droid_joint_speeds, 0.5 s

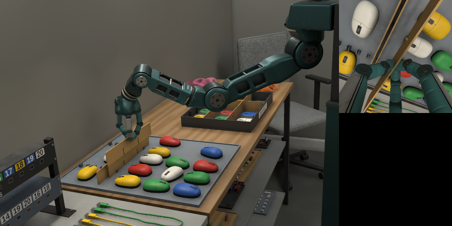R joints -51 62 58 -20 -84 -153, 499 464 119, 1 0 -100, -94 -34 -1, 0, tips 0 -10 153, 6 4 151, -6 3 152. Torso joints 545. Base. Camera -669 1366 701, 69 -65 -32, -70 -71 -7

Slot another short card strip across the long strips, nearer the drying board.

[0.00, 0.02, 0.00, 0.00, -0.02, -0.01, 0.88, 0.000, 0.000, 0.000, 0.003, -0.003, 0.001, -0.004, -0.002, 0.000, 0.000, 0.000, 0.000, 0.000]
